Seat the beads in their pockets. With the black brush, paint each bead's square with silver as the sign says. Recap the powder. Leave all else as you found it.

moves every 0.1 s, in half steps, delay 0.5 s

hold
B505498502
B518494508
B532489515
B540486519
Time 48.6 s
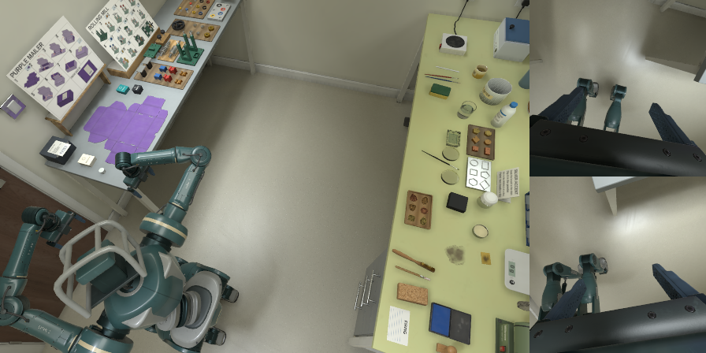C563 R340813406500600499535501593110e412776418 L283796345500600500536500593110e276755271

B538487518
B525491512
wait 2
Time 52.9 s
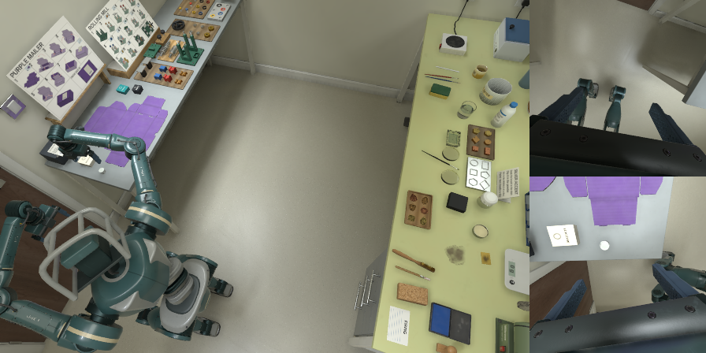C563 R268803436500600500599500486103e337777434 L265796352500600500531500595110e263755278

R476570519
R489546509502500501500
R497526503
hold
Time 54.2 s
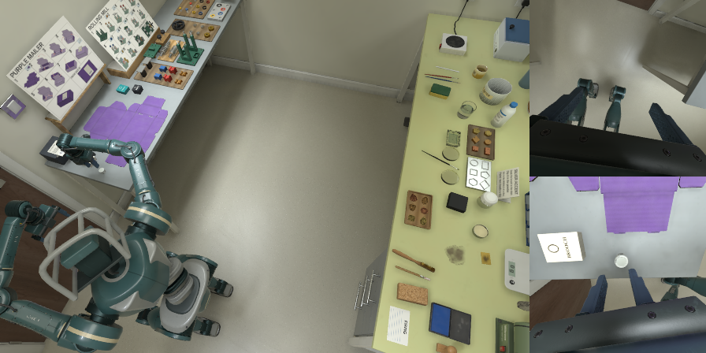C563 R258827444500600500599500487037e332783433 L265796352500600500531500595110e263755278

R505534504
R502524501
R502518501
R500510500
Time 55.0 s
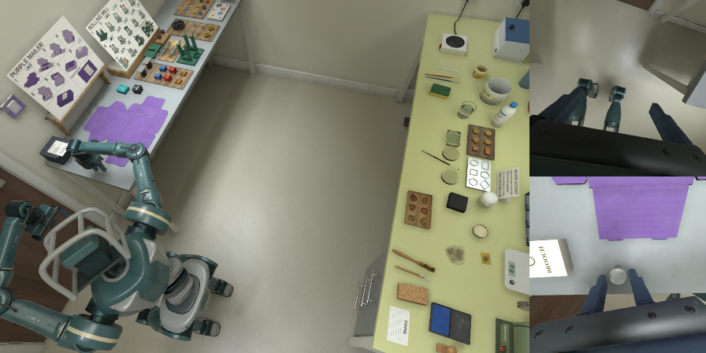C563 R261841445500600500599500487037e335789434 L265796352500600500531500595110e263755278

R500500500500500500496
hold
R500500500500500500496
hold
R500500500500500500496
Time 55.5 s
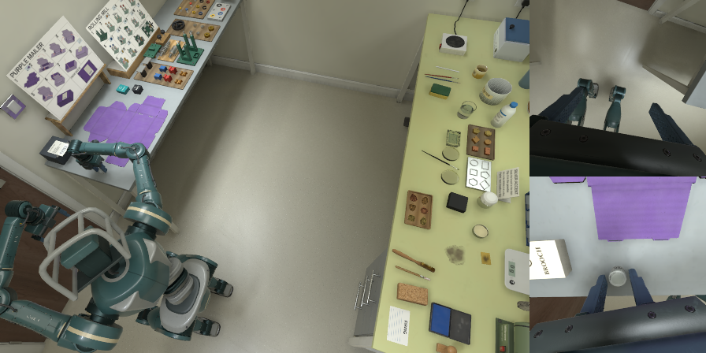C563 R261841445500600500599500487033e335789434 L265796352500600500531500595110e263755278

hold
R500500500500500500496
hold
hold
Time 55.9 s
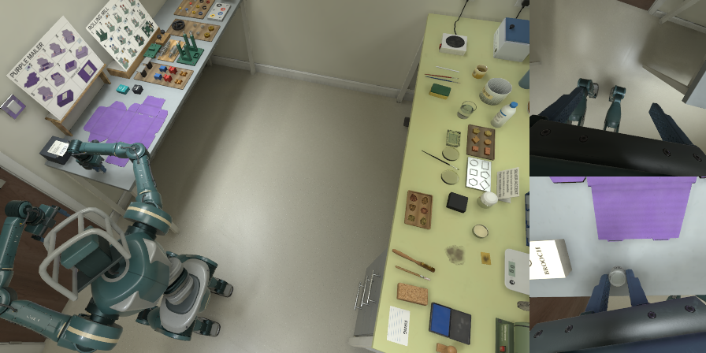C563 R261841445500600500599500487028e335789434 L265796352500600500531500595110e263755278

R500486500 L500502497503502503460
R500468500 L498502493508506506460
R500440494 L495502485514510512460
R500422484 L494504479520514517460
R499418455 L492506475523516519460
R497430426500502500500 L494508474524518521467
R494444408500508500500e485472493 L494508474526520522500
R493456400498516499500 L492506472526520522500
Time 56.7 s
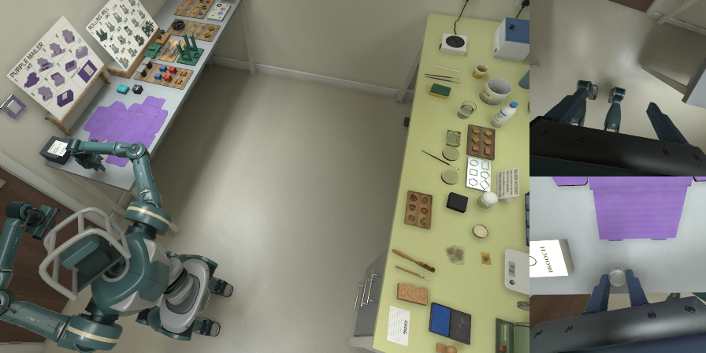C563 R261836445500600500599500487028e335786434 L265796351496600504534498594092e261755273

R493470397498526499500 L491506474524520521500
R493480397500534500500 L491508474524518521500
R492484401500538500500 L492510472526518522500
R492484401497538500500 L492508472526520522500
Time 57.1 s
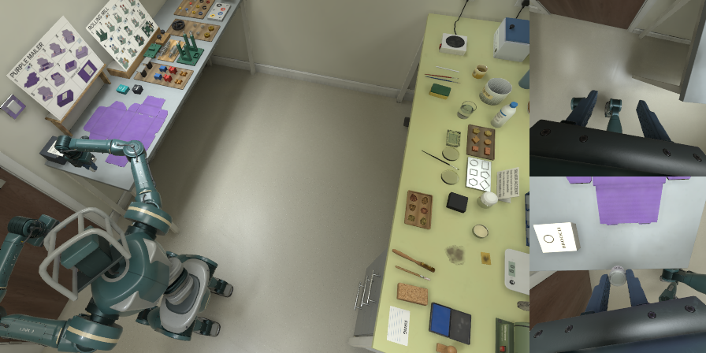C563 R260820434499600501599501485028e334780433 L263798346483596523547487588056e257756257

R491486403497538500500 L494508474524520521500
R492486401499540502500e464478475 L492508475524518521500
R492484401500540500500 L491508474527518520500
R492484404500538500500 L492508472526520522500
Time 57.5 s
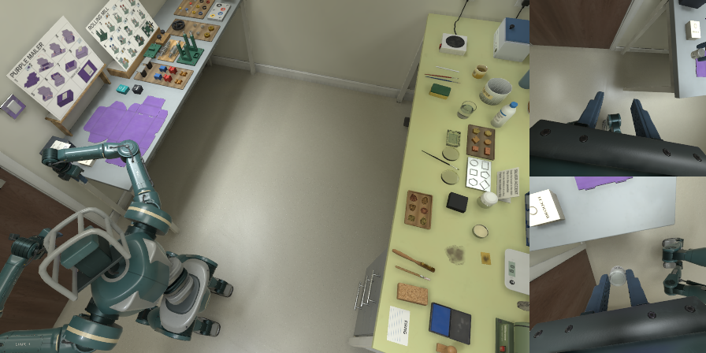C563 R259814411500600501594500465028e328778430 L261799340473586544561480576046e256761241

R492486404500538500500 L492508472524520521500
R492486404499540502500 L492508475524518521500
R492486401499540502500 L492508472526518522500
R492484401499540502500 L492508472526520522500
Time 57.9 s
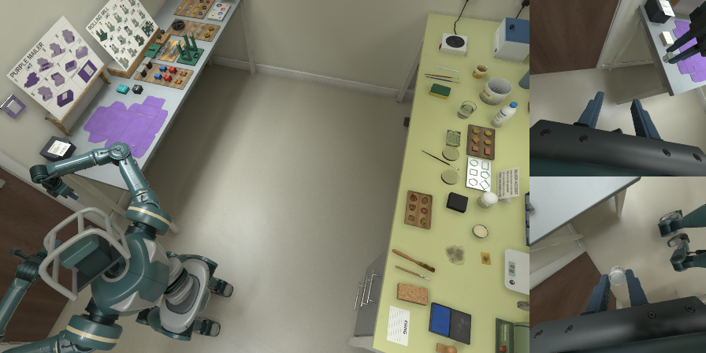C563 R257810390500600500579500439028e319773424 L260801334468570564575478562046e257771224

R492484401498538499500 L492508472526520522500
R492486404498538499500 L491508474526518522500
R491486403499538502500 L492508475526518522500
R492486404499538502500 L492506475524520521500
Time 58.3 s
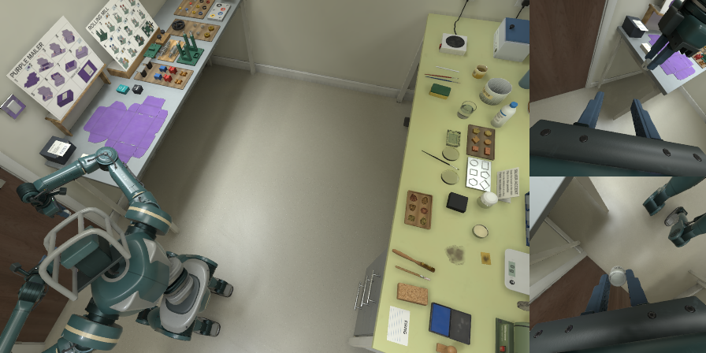C563 R256807368500600501559500419028e309769415 L258802328469550581587480546046e264782208

R497488408499536502500 L492506475524518518500
R500492413500532500500 L493504478523516517500
R500496435500524500500 L496504483517512514500
R502498460499514502500 L498502490511508509500
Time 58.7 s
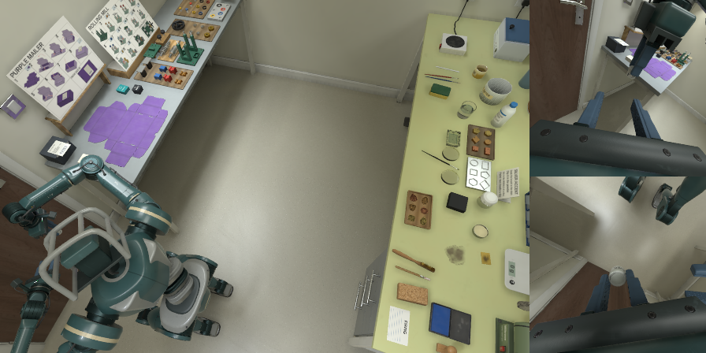C563 R254804347501600500533500405028e300764401 L256804322475528593595488529046e275791195

R503500484 L500502497
R501500496
L500500500
hold
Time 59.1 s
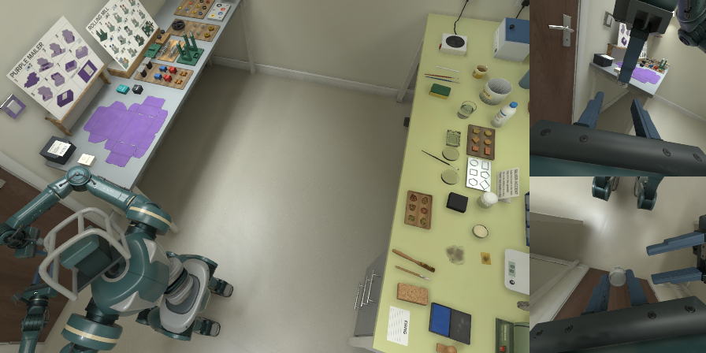C563 R253801327501600501508500400028e294761387 L255805317485509598599498515046e281792190

R500500500500500500490
R501502493
R500504484
R501508474
R502508467
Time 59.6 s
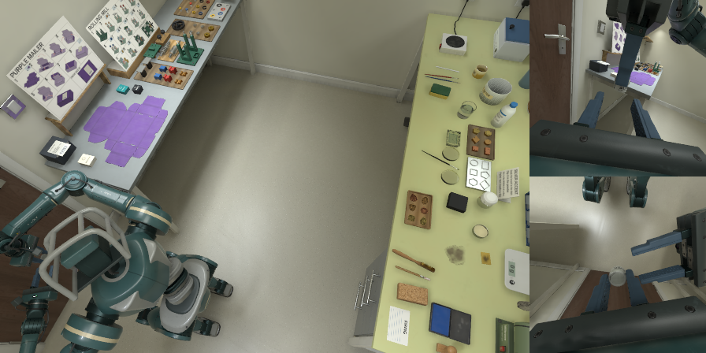C563 R254801323500600500504500400028e294761386 L255806316487506599599500513046e281792189

R502506467
R502502470
R502500476
R503500481
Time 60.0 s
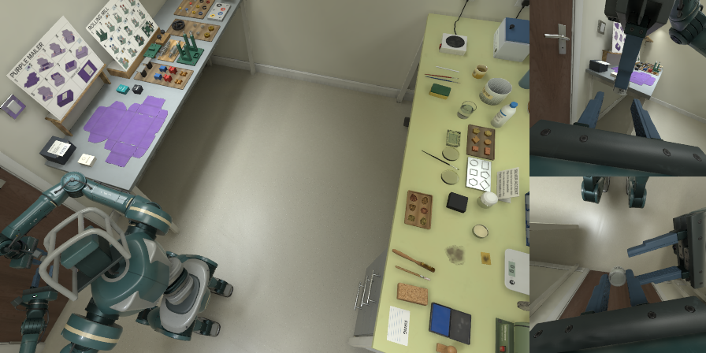C563 R254802320500600500504500400027e293761383 L255806316487506599599500513046e281792189

hold
hold
R500500500 L500500500500500500460
L500500500500500500460
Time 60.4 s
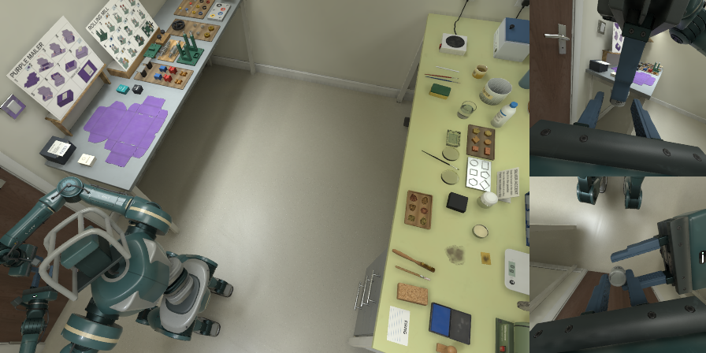C563 R254803314500600500504500400027e292761378 L255806316487506599599500513046e281792189

L500500500500500500460
L500500500500500500463
hold
hold
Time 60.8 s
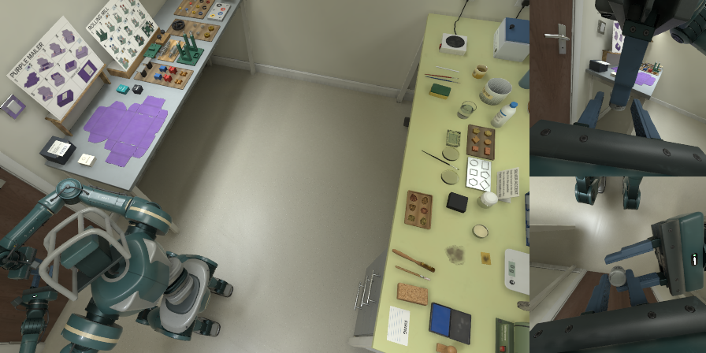C563 R254803313500600500504500400027e291761377 L255806316487506599599500513046e281792189

hold
hold
B500499499
B501497494
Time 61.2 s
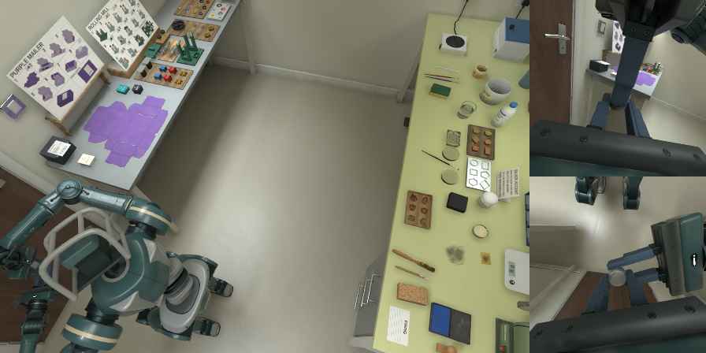C563 R254803312500600500504500400027e291761377 L255806316487506599599500513024e281792189

B503494488
B505491481
B507487475
B508484469
B509482464
B510479458
B511476453
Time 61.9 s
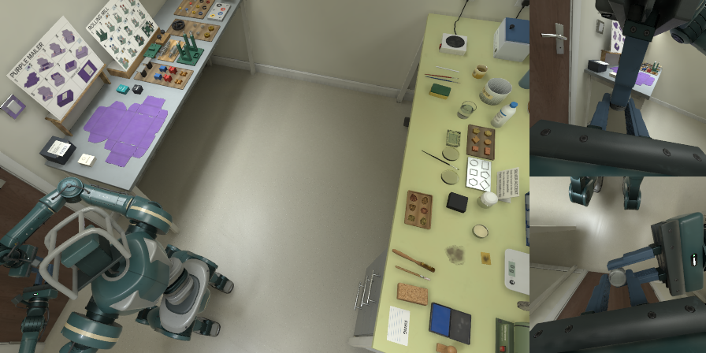C563 R255803317500600500501500400027e294761382 L255806321490506599599500510024e277792195

B513473447
B514470443
B515468439
B515466435
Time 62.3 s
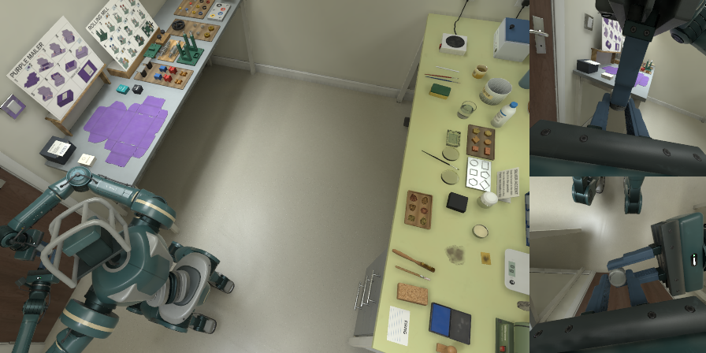C563 R255803335500600500491500400027e301761397 L256806339500506600600500500024e264792213

B515465433
B516463429
B517462426
B518462425
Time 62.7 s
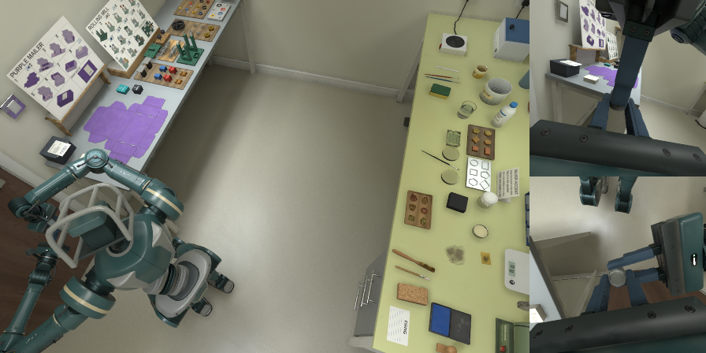C563 R261803365500600500475500403027e317761419 L262806368516506599599500484024e249792244

B518461425
B518459422
B518459421
B517460424
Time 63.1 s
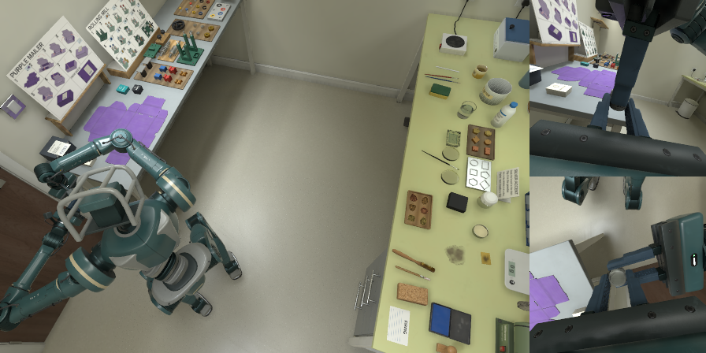C563 R275803401500600500455500411027e342761442 L277806404536506593593500463024e238792286

B517460424
B517461424
B517462426
B517463429
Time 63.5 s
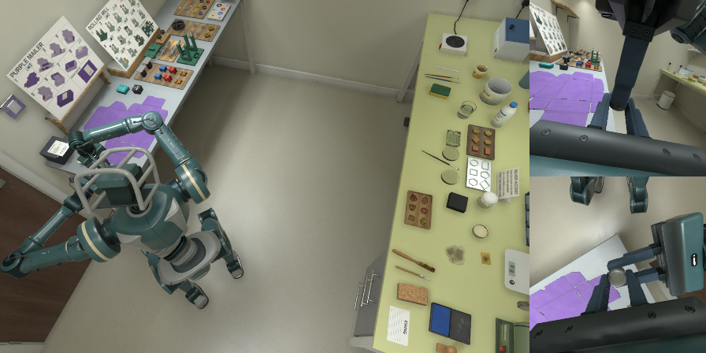C563 R299803437500600500435500424027e374761461 L301806439557506582582500443024e236792334

B516465433
B515467435
B514469438
B514471443
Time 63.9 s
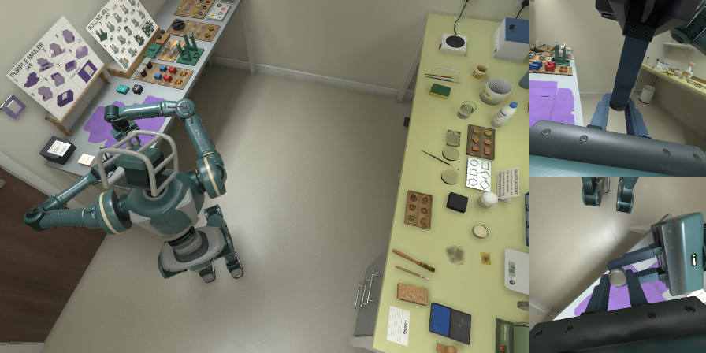C563 R330803465500600500419500441027e409761472 L333806467575506566566500425024e245792379

B513473448
B512475452
B510478458
B509481463
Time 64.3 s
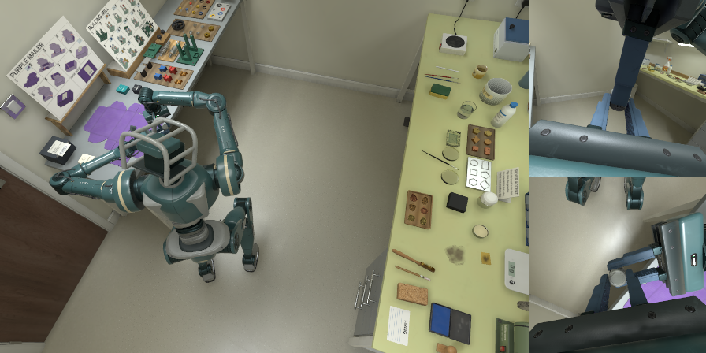C563 R362803484500600500409500459027e440761474 L366806485587506550550500413024e261792416

B508485469
B506488475
B505490481
B503493487
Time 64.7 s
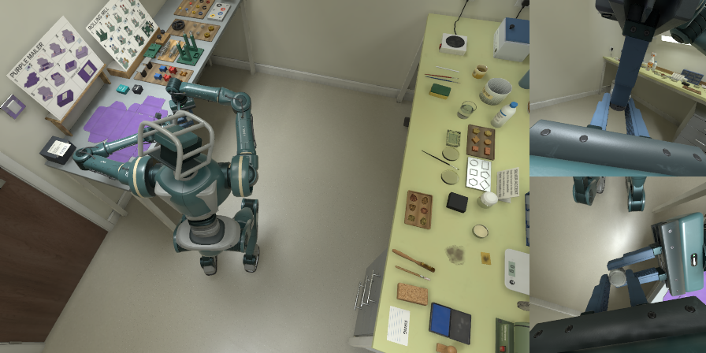C563 R387803493500600500404500472027e458761473 L390806493593506537537500407024e274792436

B502497494
B502499496
B504498493
B507496486
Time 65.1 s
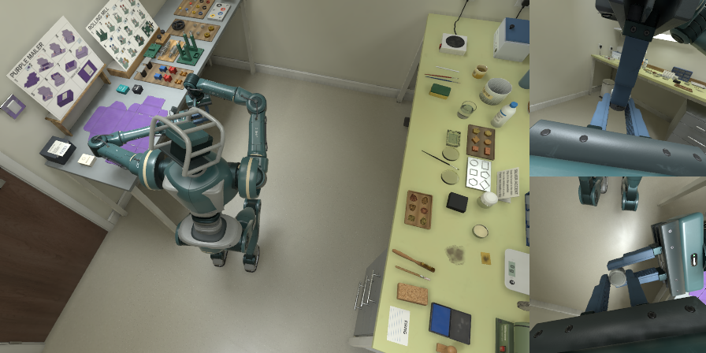C563 R405803497500600500402500482027e475761469 L409806497596506527527500404024e288792454

B511494478
B515492470
R501500501 B518491464
B521489457
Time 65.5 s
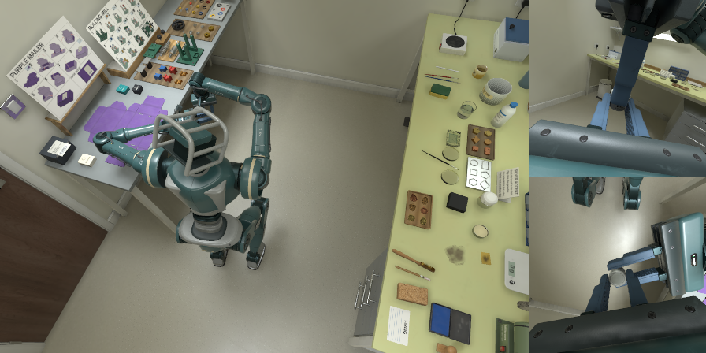C563 R409803497500600500401500484027e478761469 L413806498597506525525500403024e291792457

B523487452
B526484446
B529483439
B532482435
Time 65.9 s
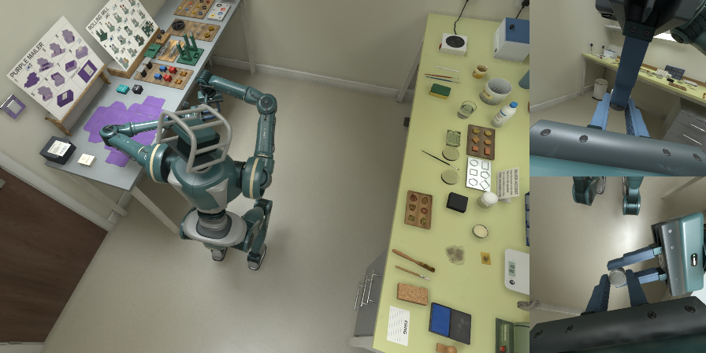C563 R420803502500600500400500491027e488761468 L424805502598506518518500402024e301792472

B533481431
B535479427
B537478423
B538477421
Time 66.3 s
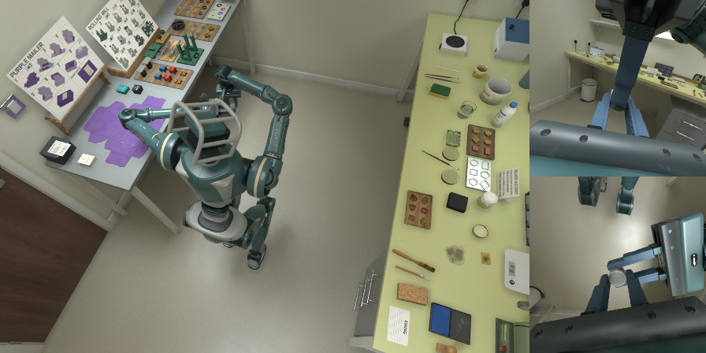C563 R445803509500600500400500507027e508760464 L449805508600505502502500400024e324792499

B539477420
B539476418
B539476417
B539476417
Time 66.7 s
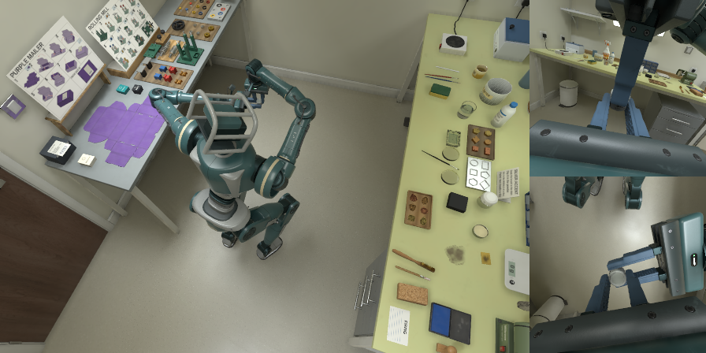C563 R480803511500600500404500528027e533760454 L484805510598505481481500402024e361792529

B540477418
B539477420
B538477421
B536478423
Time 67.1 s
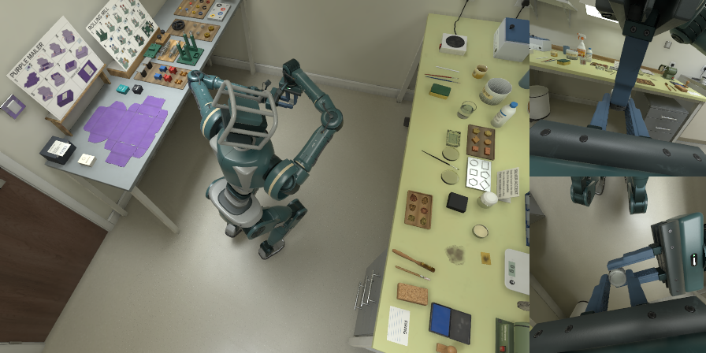C563 R521803505500600500414500551027e558761437 L524806503590506457457500410024e410792552

B535480427
B533481430
B531482435
B529483440
